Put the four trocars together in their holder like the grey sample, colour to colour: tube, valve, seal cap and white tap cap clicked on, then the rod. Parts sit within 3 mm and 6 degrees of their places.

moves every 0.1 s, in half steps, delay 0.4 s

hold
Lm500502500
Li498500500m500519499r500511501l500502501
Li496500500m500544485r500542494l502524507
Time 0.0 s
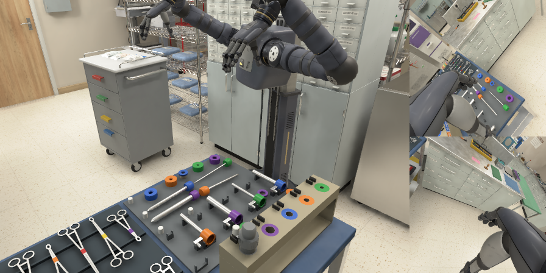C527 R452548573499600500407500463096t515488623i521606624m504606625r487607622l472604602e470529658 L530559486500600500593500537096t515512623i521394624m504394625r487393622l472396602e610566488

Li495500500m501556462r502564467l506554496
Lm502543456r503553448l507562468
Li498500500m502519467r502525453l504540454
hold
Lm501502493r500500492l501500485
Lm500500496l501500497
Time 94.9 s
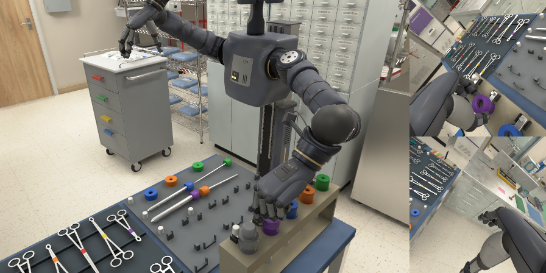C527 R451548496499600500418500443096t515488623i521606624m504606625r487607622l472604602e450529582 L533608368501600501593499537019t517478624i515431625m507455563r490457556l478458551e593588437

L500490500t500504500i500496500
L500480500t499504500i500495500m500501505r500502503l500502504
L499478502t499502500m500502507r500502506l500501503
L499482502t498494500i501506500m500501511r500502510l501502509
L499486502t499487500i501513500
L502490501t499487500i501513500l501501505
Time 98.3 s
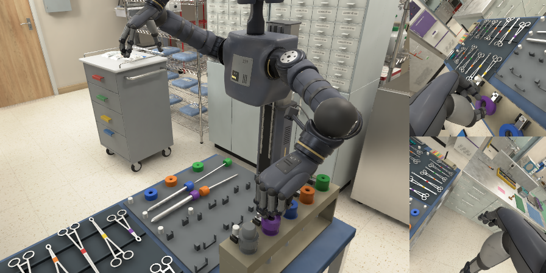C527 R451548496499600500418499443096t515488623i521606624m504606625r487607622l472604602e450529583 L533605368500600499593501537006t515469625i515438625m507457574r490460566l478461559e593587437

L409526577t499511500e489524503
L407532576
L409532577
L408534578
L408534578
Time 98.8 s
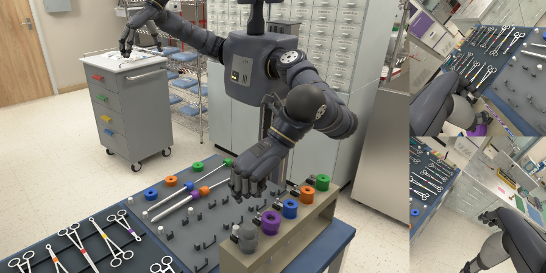C527 R451548496499600500418499443096t515488623i521606624m504606625r487607622l472604602e450529583 L518602382500600499593500537024t516481625i515425625m507457574r490460566l478461559e591590437

L410536577
L411536576
L410538575
L410538575
L411540576
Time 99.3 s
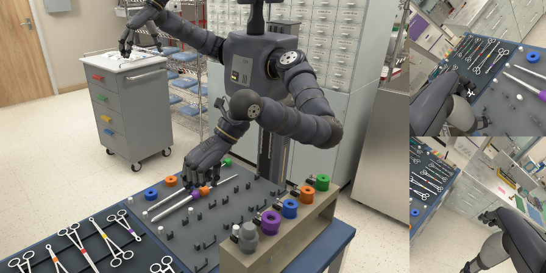C527 R451548496499600500418500443096t515488623i521606624m504606625r487607622l472604602e450529582 L492612403500600500593500537029t515484625i515422625m507457574r490460566l478461559e579599439

L416540571
L424540564
L446536548
L466530530
L487518511
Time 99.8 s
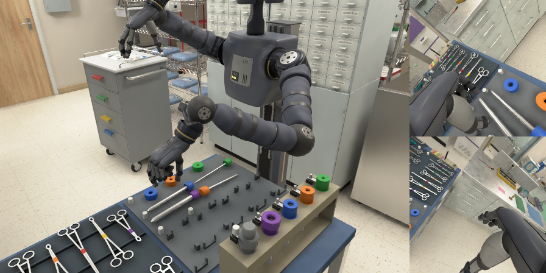C527 R451548496499600500418500443096t515488623i521606624m504606625r487607622l472604602e450529582 L467623424500600500593500537029t515484625i515422625m507457574r490460566l478461559e561606444

L498506504
hold
hold
L501518498
L501536498
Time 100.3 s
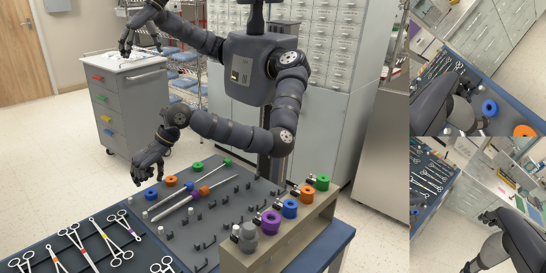C527 R451548496499600500418500443096t515488623i521606624m504606625r487607622l472604602e450529582 L457630433500600500593500537029t515484625i515422625m507457574r490460566l478461559e554609448

L500542500
L500540500
L500530500
L500518500t500494500i500504500
Lt500493500i500505500
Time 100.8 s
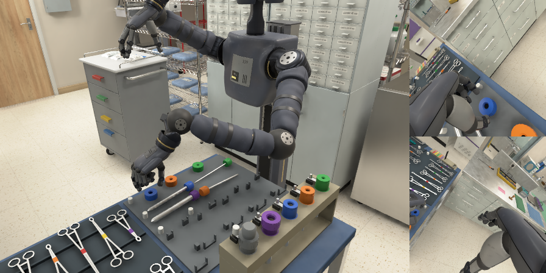C527 R451549496499600500418500443096t515488623i521606624m504606625r487607622l472604602e450529582 L457636433500600500593500537029t515484625i515422625m507457574r490460566l478461559e555612449

L502504501t500493500i500505500
Lt500495500i500505500
L500500500t500495500i500502500
Lt500493499i500507499m500500499r500500499
Lt501485496i502515496m500500497r500500497l501500498
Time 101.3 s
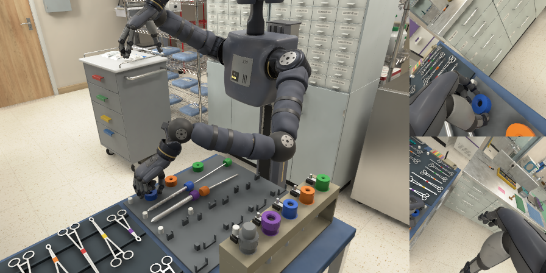C527 R451549496499600500418500443096t515488623i521606624m504606625r487607622l472604602e450529582 L457641433500600500593500537021t515478625i515426625m507457574r490460566l478461559e556614450

Lt502479494i503522494
Lm500500497r500500497l501499497
Lt501479494i502522494m500500497r500500497
Lm500500497l501500498
Lm500500497r500500497l500500498
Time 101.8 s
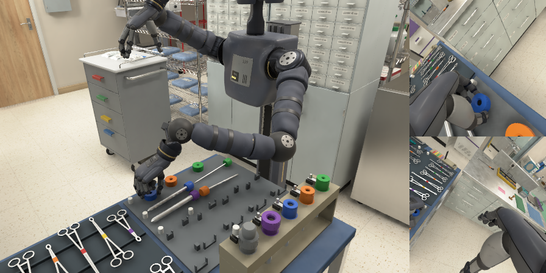C527 R451549496499600500418500443096t515488623i521606624m504606625r487607622l472604602e450529582 L457641433500600500593500537018t515476624i516428625m507457572r490460564l479461558e556614450

hold
L500496500m500500497r500499497l500500498
L506476497
L518454491m500500497r500499497l500499498e511478483
L548442473
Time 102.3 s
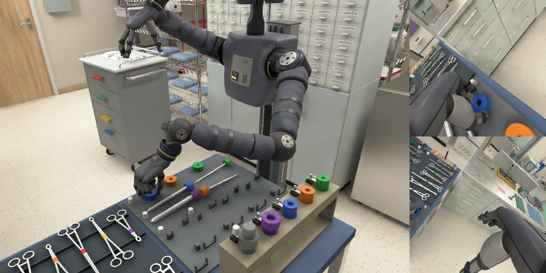C527 R451549496499600500418500443096t515488623i521606624m504606625r487607622l472604602e450529582 L457641433500600500593500537018t515475624i514429625m507457568r490460560l479460555e556614450

L577442456
L591444446m500499498r500499499l500499499
L595448443
L596452444
L596454444
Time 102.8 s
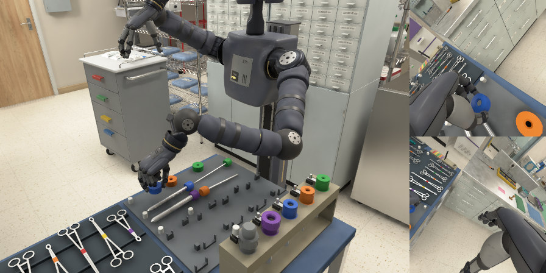C527 R451549496500600500418500443096t515488623i521606624m504606625r487607622l472604602e450529582 L466630427500600499593500537018t515475624i514429625m507457564r490459557l478459552e564609445

L596456444
L596456444
L597458442
L597460442
L597462442
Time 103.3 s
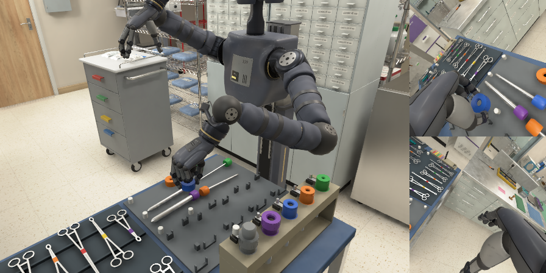C527 R451549496500600500418500443096t515488623i521606624m504606625r487607622l472604602e450529582 L493616411500600500593500537018t515475624i514429625m507456563r490458556l478458551e586600440

L600464441
L600466441t500479493i504522494m500499500r499499499l500500499
L600470441
L597478442
L588488447e539458511
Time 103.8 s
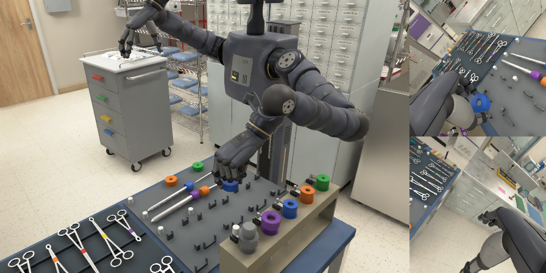C527 R451549496500600500418500443096t515488623i521606624m504606625r487607622l472604602e450529582 L520606395500600500593500537018t515475624i514429625m507456563r490458556l478458551e605590441

L564506463e532470512
L537518481e522482509
L515516492
hold
hold
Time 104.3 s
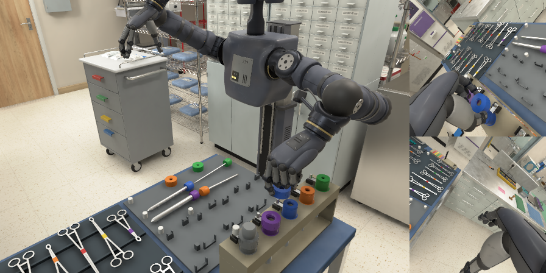C527 R451548496499600500418500443096t515488623i521606624m504606625r487607622l472604602e450529582 L545601381499600500593501537018t514475624i516428625m507455563r489457555l478458551e617579444

Lt503479494
hold
hold
hold
L499502502
hold
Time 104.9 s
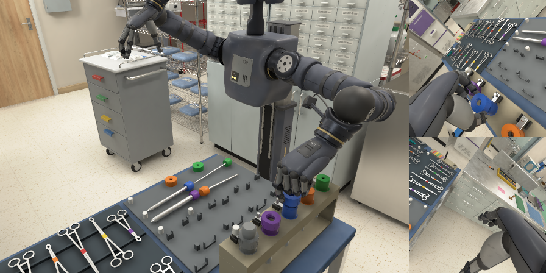C527 R451548496499600500418500443096t515488623i521606624m504606625r487607622l472604602e450529582 L547603380500600500593500537018t514475624i516428625m507455563r489457555l478458551e618578444

hold
hold
L500502500
L500508500499500502500
L500512500
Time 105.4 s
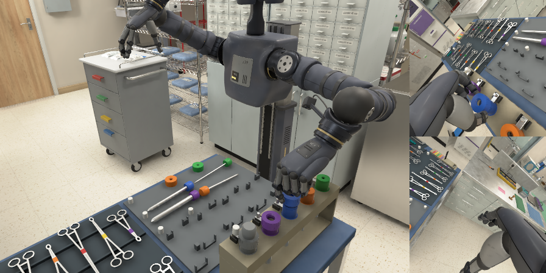C527 R451548496499600500418500443096t515488623i521606624m504606625r487607622l472604602e450529582 L546604380500600500593500537018t515475624i516428625m507455563r489457555l478458551e618578444

L502512501
L500514500
L500514500
L500512500
L500508500t502484496i501517496
L500502500t501495499i501506499
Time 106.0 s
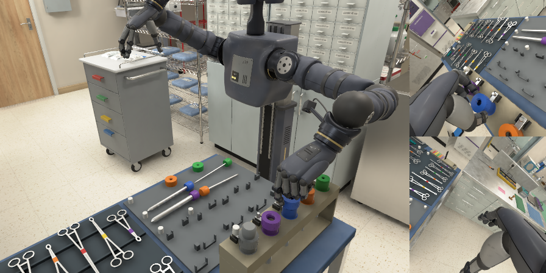C527 R451548496499600500418500443096t515488623i521606624m504606625r487607622l472604602e450529582 L547606380499600500593501537018t515475624i516428625m507455563r489457555l478458551e620576445

Lt500501500i500499500
Lt499502500i501498500
L500498500t499503500i500497500
L499488502i500497500
L499480502t500502500
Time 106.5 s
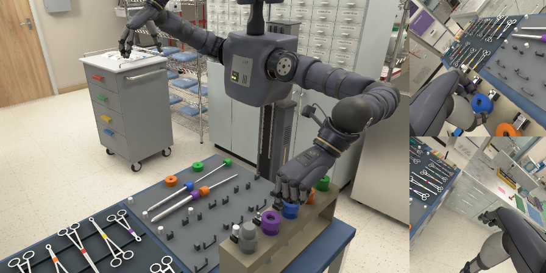C527 R451548496499600500418500443096t515488623i521606624m504606625r487607622l472604602e450529582 L547608380499600499593501537020t515476624i515428625m507455563r489457555l478458551e621575446

L500480500t500503500i500499500m500501504r500501504l501501503
L502482501t501496500i500504500m500502512r501503511l501503509
L500486500t501489500i500511500
L497490501i500511500
L497494501t501500500i500503500
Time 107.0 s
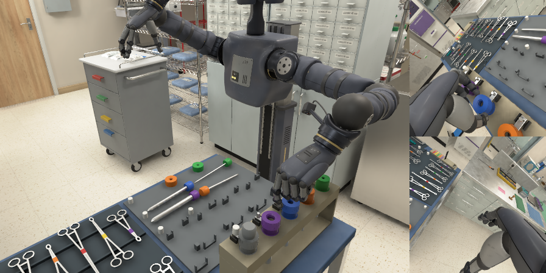C527 R451548496499600500418500443096t515488623i521606624m504606625r487607622l472604602e450529582 L546606380499600500593501537025t514480624i515424625m507455563r489457555l478458551e619577445

L497496501501500498500t500495499i500506499m500500499r500499499l500499500
Lt500499500i500503500m499500500r500499500
L499502502t500496499i500505499
L500502500t501490497i502511497m500500498r500500498l501500498
Lt499500500i500501500m500499500r499500500l501500500
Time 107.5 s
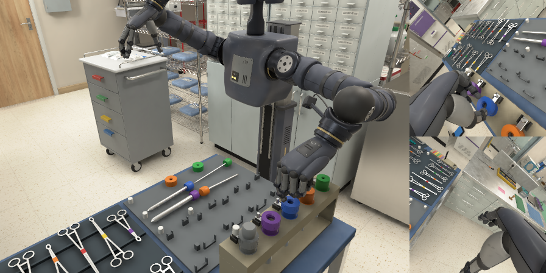C527 R451549496499600500418500443096t515488623i521606624m504606625r487607622l472604602e450529582 L546603380499600500593501537012t516472624i515433625m507457574r490460566l478461559e617579444

Lt500494499i501506499m500500499r500500499l500500499
Lt499504502i499495502m500500502r500500501l500500502
Lt500498500i500503500m500500501l500500501
L499504502t500504501i499495501
L499510502t500503501
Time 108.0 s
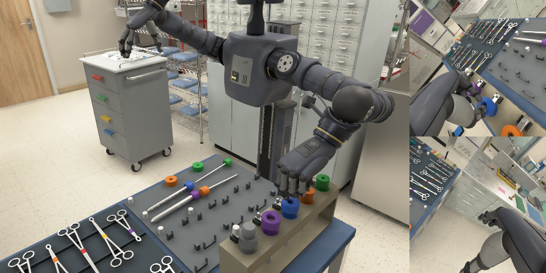C527 R451548496499600500418500443096t515488623i521606624m504606625r487607622l472604602e450529582 L546603380500600500593500537001t516465623i516441624m506457573r490460565l479461558e617579444

L500516500i499496501
L500520500
L500526500
L501532498
L500532496t500502501
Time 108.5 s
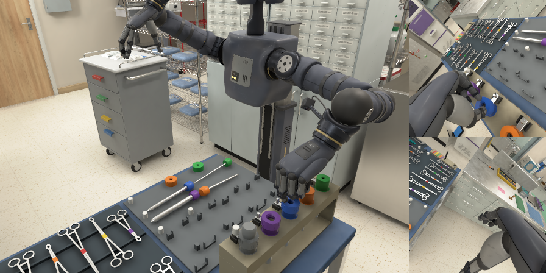C527 R451548496499600500418500443096t515488623i521606624m504606625r487607622l472604602e450529582 L546604380500600500593500537005t515468624i516439625m506456574r490460566l479461559e618578444

Li500498501
Lt500503501
Lt500504501
hold
Li499497500
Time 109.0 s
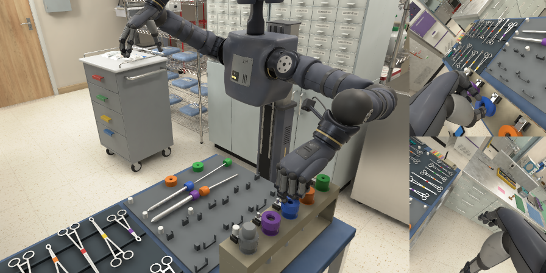C527 R451548497499600500418499443096t515488623i521606624m504606625r487607622l472604602e450529582 L546605380499600499593502537004t515467624i516439626m506456574r490460566l479461559e619577445

L500530496t500504501
L500512496t500505501
L496492498
L480476512i499497501
L462466534t500506500i500495500
L437484560t500511500i500488500
L417508578t500512500i500487500
L409526584i500490500
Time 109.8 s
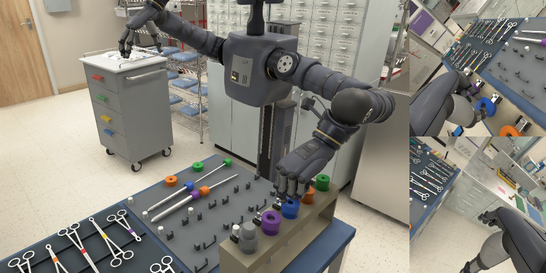C527 R451549495499600500418500443096t515488623i521606624m504606625r487607622l472604602e450529582 L544603381500600500593500537010t515471625i515436626m506456574r490460566l479461559e617579444

L409532581
L410534582
L409532584
L409534584
L410536582
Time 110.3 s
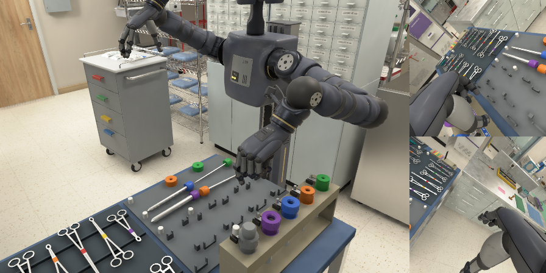C527 R451548496499600500418500443096t515488623i521606624m504606625r487607622l472604602e450529582 L523605401500600500593500537029t515484625i515423626m506456574r490460566l479461559e611586442

L411536580
L411538580
L412540583
L413540581
L417540578
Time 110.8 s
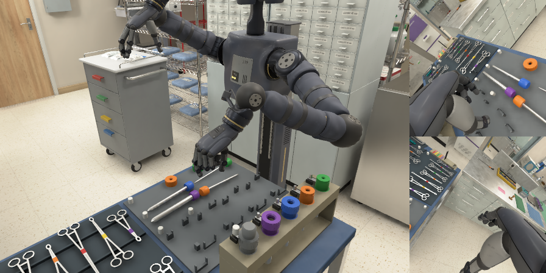C527 R451548496499600500418500443096t515488623i521606624m504606625r487607622l472604602e450529582 L498615424500600500593500537030t515484625i515422626m506456574r490460566l479461559e593599440

L423540570
L444536552
L468532531
L486518513
L498506504
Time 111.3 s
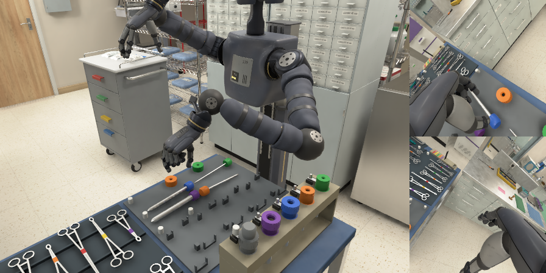C527 R451548496499600500418500443096t515488623i521606624m504606625r487607622l472604602e450529582 L475626445500600500593500537030t515484625i515422626m506456574r490460566l479461559e570610445

hold
hold
hold
hold
L501518498
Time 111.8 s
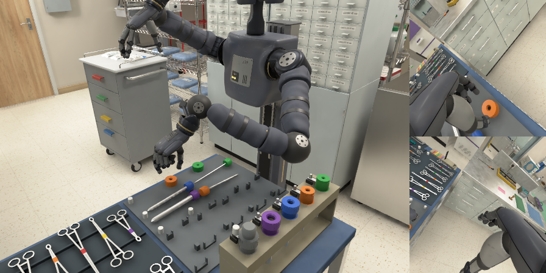C527 R451548496499600500418500443096t515488623i521606624m504606625r487607622l472604602e450529582 L470630450500600500593500537030t515484625i515422626m506456574r490460566l479461559e566613447

L503536499
L502542501
L500540500
L500530500
L500518500t500493500i500504500
L500508500i500505500
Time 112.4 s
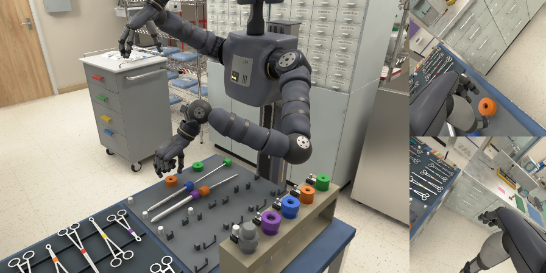C527 R451549496499600500418500443096t515488623i521606624m504606625r487607622l472604602e450529582 L470636449500600500593500537030t515484625i515422626m506456574r490460566l479461559e568615448

L500504500t500493500i500505500
Lt500494500i500505500
Lt500495500i500506500
Lt500495499i500505499
Lt501488497i501513497m500500497r500500498l500500498
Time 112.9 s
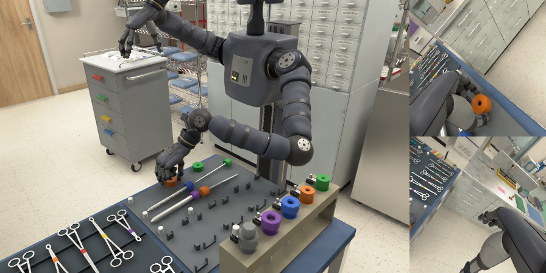C527 R451548496499600500418500443096t515488623i521606624m504606625r487607622l472604602e450529582 L470641449500600500593500537021t515478625i515426626m506456574r490460566l479461559e569617449

Lt502480494i503520494r500500497
Lt502478493i503521494m500500497l501500497
Lt502477493i503522494m500500497r500500497
Lm500500497r500500497l501499498
Lm500500497l501500498
Lm500500497r500500497l500500498
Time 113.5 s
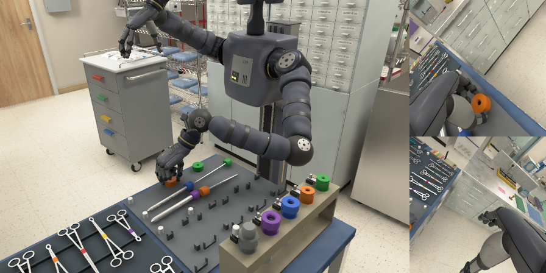C527 R451549496499600500418500443096t515488623i521606624m504606625r487607622l472604602e450529582 L470641449500600500593500537018t515476624i516429625m506456571r490460563l479461557e570617449

L502496501
L506476497m500500497r500500497l500500498
L517454489
L547442470m500500497r499499498l500499498
L577440452
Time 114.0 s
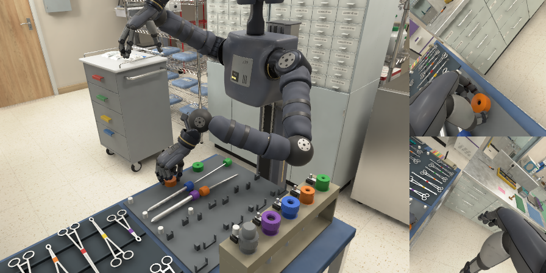C527 R451549496499600500418500443096t515488623i521606624m504606625r487607622l472604602e450529582 L471641449500600500593500537017t515475624i516429625m506456567r491460559l479460554e570617449

L591444441e588450473
L595448439t503478494m500499499r500499499l500499499
L595452439
L594454440
L595456439r500498499
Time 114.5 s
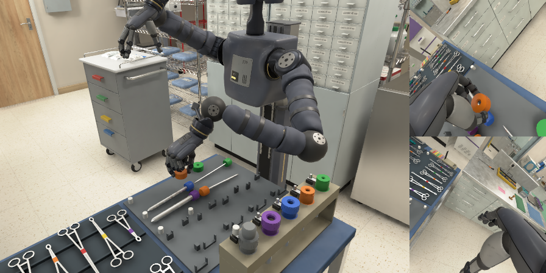C527 R451548496500600500418500443096t515488623i521606624m504606625r487607622l472604602e450529582 L485627440500600500593500537017t515475624i516429625m506456563r490459557l479459552e583608443

L595458439
L590462443
L583466448
L580466449e574340536
L588464442
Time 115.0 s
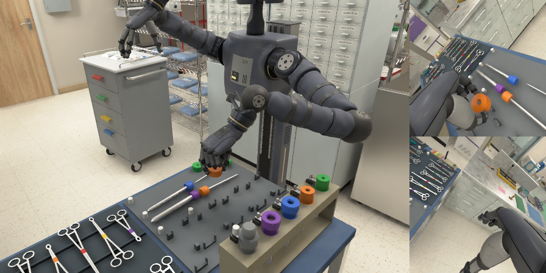C527 R451549496500600500418500443096t515488623i521606624m504606625r487607622l472604602e450529582 L512614423500600500593500537018t515475624i516429625m506455563r490457556l478459551e610589443

L599462434
L601468435
L598474436
L595484439
L578498450
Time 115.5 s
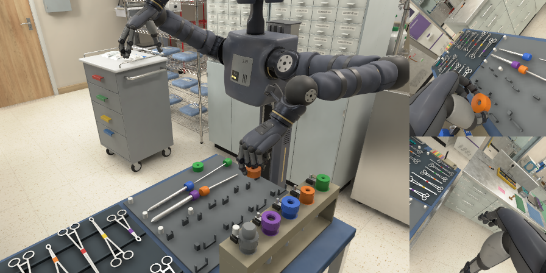C527 R451549496500600500418500443096t515488623i521606624m504606625r487607622l472604602e450529583 L536605407500600500593500537018t515475624i516429625m506455563r490457556l478459551e628553453

L550514469
L523518485
L507510495
hold
hold
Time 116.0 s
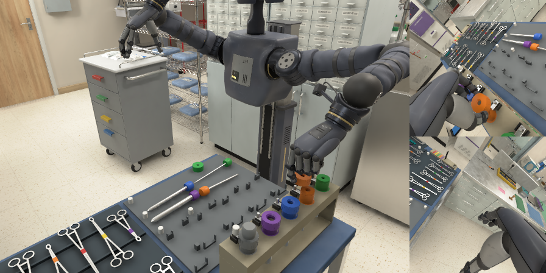C527 R451548496499600500418500443096t515488623i521606624m504606625r487607622l472604602e450529583 L558602392499600500593501537018t515475624i516429625m506455563r490457556l478459551e634551458

L502504501
L502508501
L500512500
L500514500
L500514500
L499512502
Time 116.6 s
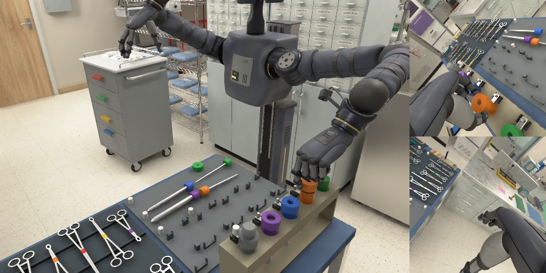C527 R451548496499600500418500443096t515488623i521606624m504606625r487607622l472604602e450529583 L560604392500600500593500537018t515475624i516429625m506455563r490457556l478459551e634551458

L499512502
L500508500t502483496i502517496
Lt500494499i500506499
L499498502t500501500i500499500
L499498502t500502500i500498500
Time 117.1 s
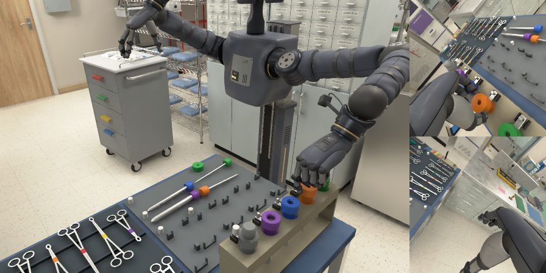C527 R451548496499600500418500443096t515488623i521606624m504606625r487607622l472604602e450529583 L560608392500600500593500537018t515475624i516429625m506455563r490457556l478459551e634552458

L500496500t500503500i500497500
L500490500t500504500i500496500
L500482500t500505500i500496500m500501505r500502504l500500503
L502478501i500499500m500502507l500501503
L502482501t500494500i500505500m500501511r500503510l501502508
